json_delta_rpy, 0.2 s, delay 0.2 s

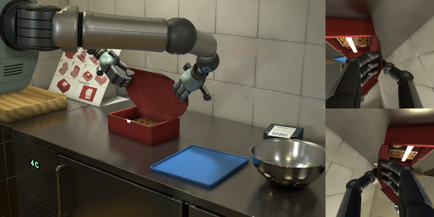R 736 -163 182, 33 69 -65, -94 20 -27, 1, tips 0 -9 144, 23 10 146, 0 10 146, -23 10 146. L 750 140 182, 27 -71 -65, 96 12 26, 0, tips 0 8 143, 23 -9 145, 0 -9 145, -23 -9 145. Base. Camera -647 -1257 632, 73 63 -28, 65 -76 0

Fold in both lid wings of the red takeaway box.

{"right": {"grip": 0.00, "thumb": {"thumb_x": 0.0, "thumb_y": 7.7, "thumb_z": -2.5}, "index": {"index_x": 0.0, "index_y": -4.8, "index_z": -0.9}, "middle": {"middle_x": 0.0, "middle_y": -5.8, "middle_z": -0.8}, "ring": {"ring_x": 0.0, "ring_y": -1.5, "ring_z": -0.7}}}
